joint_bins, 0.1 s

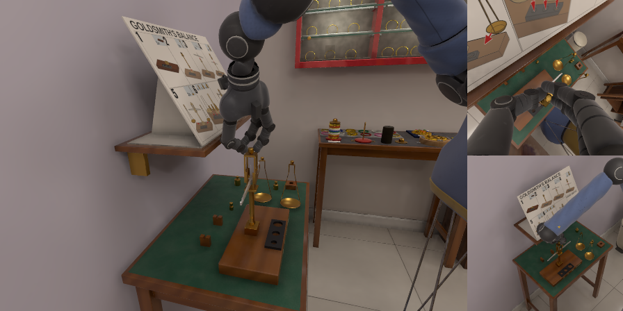R joints 139 -8 -130 100 -74 41 -46, 688 20 280, 5 -50 -87, -77 -58 29, 0, tips 0 -9 175, 15 2 175, -15 21 178. Torso joints 608. Base. Camera 616 605 462, 17 -93 -33, -99 -16 -4

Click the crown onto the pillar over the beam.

127 128 128 129 128 127 129 0 128 128 128 128 128 128 128 128 128 128 128 128 128
